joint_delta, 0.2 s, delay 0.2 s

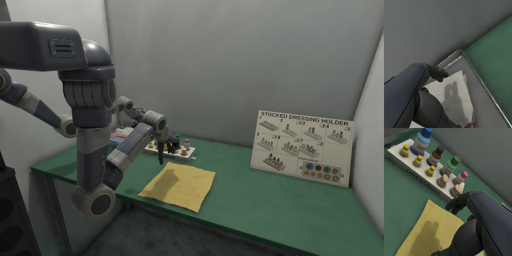R joints -25 -9 44 125 17 -81 -13, 386 -273 103, 3 0 -100, 100 0 3, 80, tips 15 -1 124, 24 94 126, 6 94 125, -10 40 66, -22 39 60. L joints -17 47 -2 48 -13 -57 22, 684 40 65, 5 0 -100, -100 0 -5, 96, tips 15 12 123, 24 -106 124, 6 -106 125, -10 -40 66, -22 -39 60. Torso joints 599. Base. Camera -319 -621 541, 89 29 -36, 32 -95 3

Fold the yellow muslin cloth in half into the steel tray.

Rt500500500i500500500m500500500r500500499l500500500 L502370494764491411480488t500491501i500509501m500509500r500500500l500500500 B500500500
